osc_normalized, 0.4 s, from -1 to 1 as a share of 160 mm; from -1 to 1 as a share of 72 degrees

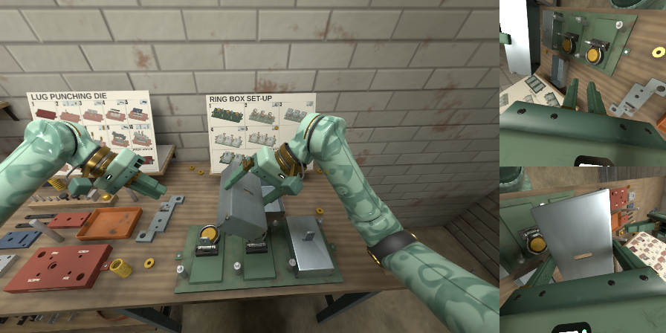R 408 -11 250, 0 66 -75, 0 75 66, 99. L 441 219 230, 0 -64 -77, -1 77 -64, 18. Base. Camera 138 -4 571, 76 -4 -65, -5 -100 0

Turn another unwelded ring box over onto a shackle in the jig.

[0.012, -0.085, -0.178, -0.276, -0.001, 0.004, -0.62, 0.082, 0.250, -0.068, 0.268, -0.001, 0.001, 0.68, 0.000, 0.000, 0.000]
